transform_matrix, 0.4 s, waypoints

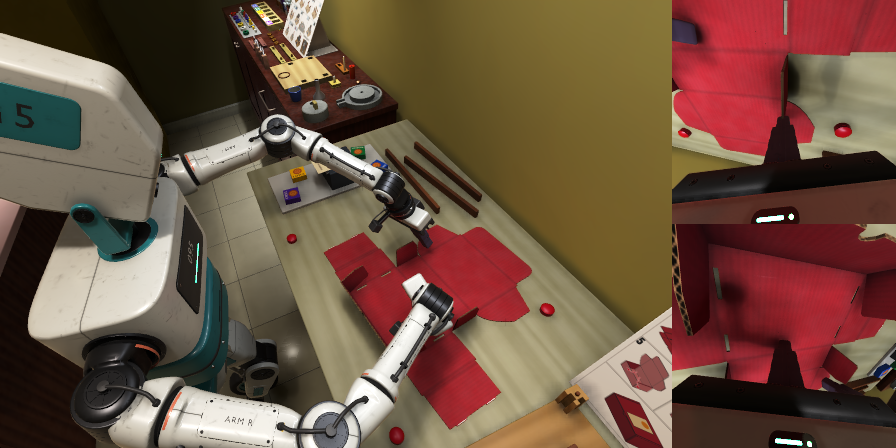R 604 -39 17, 14 46 -87, -28 87 41, 0. L 685 133 40, 42 -3 -91, -42 88 -23, 0. Base. Camera 382 -484 874, 6 67 -74, 97 -21 -11
right matrix: -0.950 -0.280 0.142 0.604 -0.186 0.866 0.464 -0.039 -0.252 0.414 -0.875 0.017; gripper: 0.000
left matrix: -0.806 -0.415 0.422 0.685 -0.471 0.881 -0.033 0.133 -0.359 -0.226 -0.906 0.040; gripper: 0.000
base: 0.000 0.000 0.000

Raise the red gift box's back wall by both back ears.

right matrix: -0.950 -0.279 0.138 0.604 -0.188 0.869 0.458 -0.039 -0.247 0.409 -0.878 0.005
left matrix: -0.793 -0.427 0.434 0.672 -0.482 0.876 -0.019 0.134 -0.372 -0.224 -0.901 0.041
